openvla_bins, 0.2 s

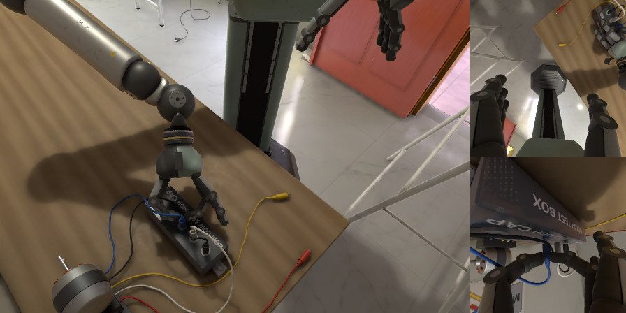R -102 126 622, 7 100 -5, 99 -6 16, 6, tips 0 -14 130, 23 79 145, 0 10 131, -23 79 144. L 190 -192 538, -7 62 78, -100 1 -10, 126, tips 0 76 145, 23 -74 147, 0 -74 147, -23 -74 147. Base. Camera 634, 7 -62 -78

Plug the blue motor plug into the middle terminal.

128 128 128 128 128 128 17 128 114 134 128 138 121 128 148 138 128 138 122 128 128 128 128 128 128 255 128 128 128 128 128 128 128 128 128 128 128 128 128 128 128
